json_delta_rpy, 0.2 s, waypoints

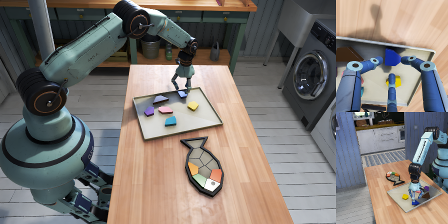R 480 392 860, 0 0 -100, 99 -11 0, 47, tips 0 -32 147, 27 16 146, -27 16 147. Base. Camera 357 -583 1604, 3 73 -69, 100 -2 3

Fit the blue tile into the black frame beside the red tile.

{"arm": {"position": {"x": 0.2, "y": 0.4, "z": -0.6}, "rotation": {"roll": 0.2, "pitch": 0.0, "yaw": 0.1}, "thumb": {"thumb_x": 0.0, "thumb_y": -0.1, "thumb_z": 0.0}, "index": {"index_x": -0.3, "index_y": -0.1, "index_z": 0.0}, "middle": {"middle_x": -0.1, "middle_y": 0.1, "middle_z": -0.1}}, "base": {"forward": 0.0, "left": 0.2, "turn_left": 0.0}}
